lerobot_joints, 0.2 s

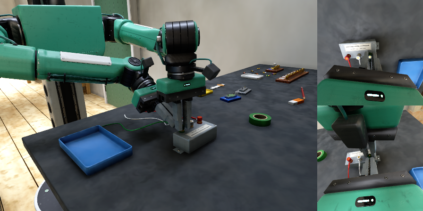R joints 85 11 -101 88 -156 70 92, 742 54 59, 85 6 -52, 7 -100 -1, 3. L joints 80 6 -69 49 -113 97 28, 773 55 61, 4 1 -100, -19 -98 -1, 13. Torso joints 578. Camera 1137 -294 301, -75 57 -35, 62 79 -4
{"right_j1.pos": 84.6, "right_j2.pos": 11.3, "right_j3.pos": -100.7, "right_j4.pos": 88.1, "right_j5.pos": -156.0, "right_j6.pos": 69.9, "right_j7.pos": 92.4, "right_grip.pos": 3, "left_j1.pos": 80.2, "left_j2.pos": 5.8, "left_j3.pos": -68.7, "left_j4.pos": 48.7, "left_j5.pos": -112.7, "left_j6.pos": 96.7, "left_j7.pos": 28.2, "left_grip.pos": 12, "t1.pos": 578.2}

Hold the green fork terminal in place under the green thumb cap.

{"right_j1.pos": 84.6, "right_j2.pos": 11.3, "right_j3.pos": -100.7, "right_j4.pos": 88.0, "right_j5.pos": -156.0, "right_j6.pos": 69.8, "right_j7.pos": 92.4, "right_grip.pos": 0, "left_j1.pos": 80.5, "left_j2.pos": 5.7, "left_j3.pos": -69.3, "left_j4.pos": 47.9, "left_j5.pos": -111.0, "left_j6.pos": 95.9, "left_j7.pos": 14.9, "left_grip.pos": 6, "t1.pos": 578.2}
